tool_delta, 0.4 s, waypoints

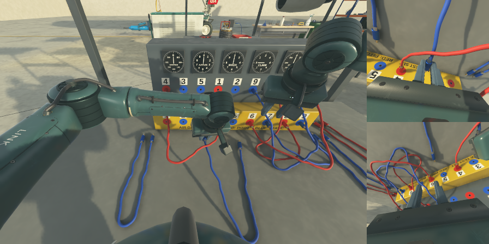R 260 237 331, 13 90 41, -96 0 29, 31. L 77 370 362, -4 90 43, -99 1 -12, 14. Base. Head 0 40. Camera 449, 0 64 77, 100 0 0

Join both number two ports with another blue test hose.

R537539575503500506500 L499560482507500515486 E500500
